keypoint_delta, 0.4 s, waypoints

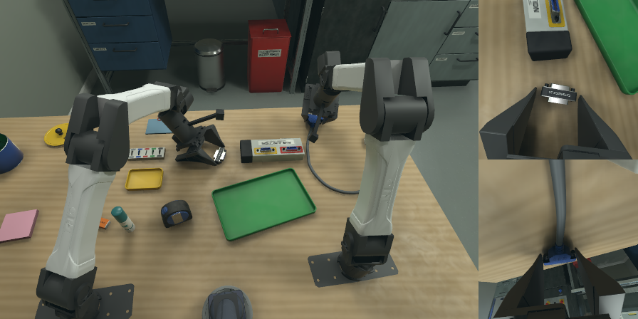R 255 623 656, 6 86 51, -99 -3 17, 58. L -66 623 513, 53 83 -17, -27 -3 -96, 75. Camera 639, 0 79 62, 100 0 0

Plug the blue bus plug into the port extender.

R508518479486468553493468534 L501500499500502503499500503
